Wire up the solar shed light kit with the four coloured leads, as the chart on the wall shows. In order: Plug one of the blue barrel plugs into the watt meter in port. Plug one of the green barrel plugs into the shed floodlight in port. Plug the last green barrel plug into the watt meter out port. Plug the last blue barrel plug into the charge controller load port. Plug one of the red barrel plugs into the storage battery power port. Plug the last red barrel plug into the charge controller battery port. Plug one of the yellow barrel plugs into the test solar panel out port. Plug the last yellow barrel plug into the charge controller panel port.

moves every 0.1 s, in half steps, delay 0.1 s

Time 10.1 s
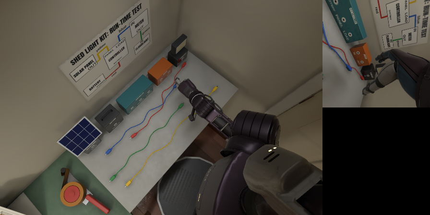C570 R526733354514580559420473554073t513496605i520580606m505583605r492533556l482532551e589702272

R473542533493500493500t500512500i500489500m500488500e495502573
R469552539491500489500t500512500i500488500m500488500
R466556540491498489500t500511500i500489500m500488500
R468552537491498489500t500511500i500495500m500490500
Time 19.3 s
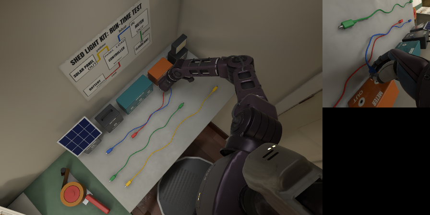C570 R504758370493586551441538429009t513528604i520550606m505550604r492536547l482535543e569673342

R494498506t500515495
R492498504
R491498506
R491500506
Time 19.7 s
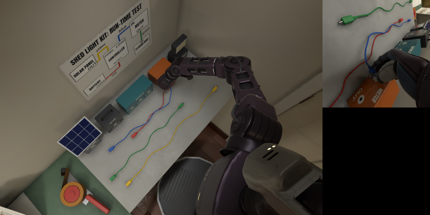C570 R503758372493586550441537428009t512528604i519550606m505550604r492536547l482535543e567674342

Rt501516495
Rt501518493i499491497m499493497
Rt501520492i499489496
Rm500492497
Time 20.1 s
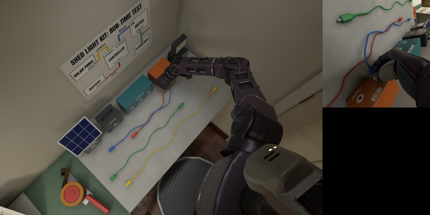C570 R503758373493586550442537428009t513528604i520550606m505550604r492536547l482535543e565675342

hold
R494498501503498502500t501524489i497487495m500490495
R495498504507496507500t501525489i497486495m499489495
R494498506511494512500
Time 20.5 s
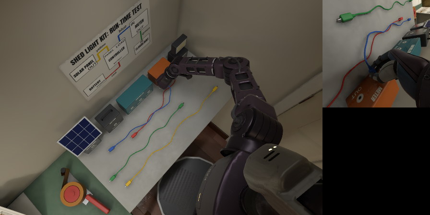C570 R503758373493586551442538428008t513529604i521550606m506550605r492536547l482535543e565675342

R493498507513494513500
R491498511513494513500
R489498512513494513500
R487498513511494509500
